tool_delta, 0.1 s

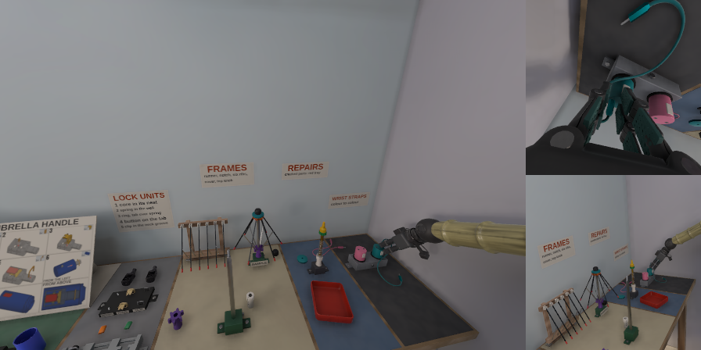R 581 594 688, -13 81 57, -95 5 -30, 20. Base. Camera 707, 0 33 94, 100 0 0

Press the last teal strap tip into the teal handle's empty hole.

R505501486501500501500 B500500500
